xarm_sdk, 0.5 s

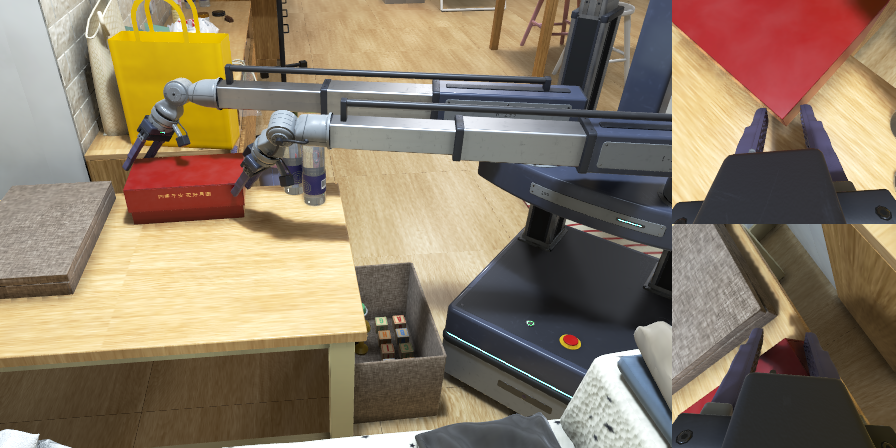R 611 -1002 87, 44 -41 -80, -90 -13 -42, 42. L 514 -702 87, 4 -59 -80, -100 -5 -2, 33. Camera 1267 220 770, -64 -53 -56, -64 77 0
right.set_servo_cartesian([611.4, -1002.2, 87.1, -152.3, -25.1, -94.2])
right.set_gripper_position(449)
left.set_servo_cartesian([513.9, -702.0, 87.4, -178.6, -36.6, -88.2])
left.set_gripper_position(354)

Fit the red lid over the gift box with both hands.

right.set_servo_cartesian([611.6, -998.3, 85.5, -152.4, -24.6, -94.0])
right.set_gripper_position(733)
left.set_servo_cartesian([515.0, -705.8, 88.1, -178.3, -37.1, -88.1])
left.set_gripper_position(717)
